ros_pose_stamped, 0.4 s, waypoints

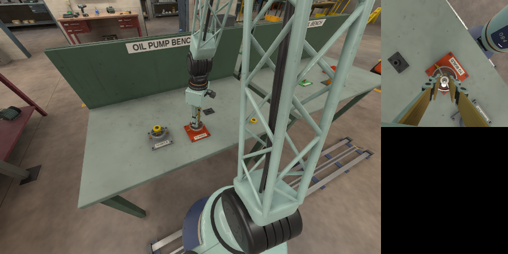R 521 -63 80, 0 0 -100, -70 71 0, 28. Base. Camera 51 179 636, 60 -26 -76, -40 -92 0
pose: {position: {x: 0.5209, y: -0.0633, z: 0.0800}, orientation: {x: -0.379, y: 0.925, z: 0.000, w: 0.000}}
gripper: {position: 0.0281}
base: {forward: 0.0000, left: 0.0000, turn_left: 0.000}

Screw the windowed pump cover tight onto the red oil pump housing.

pose: {position: {x: 0.5207, y: -0.0632, z: 0.0802}, orientation: {x: -0.250, y: 0.968, z: 0.000, w: 0.000}}
gripper: {position: 0.0181}
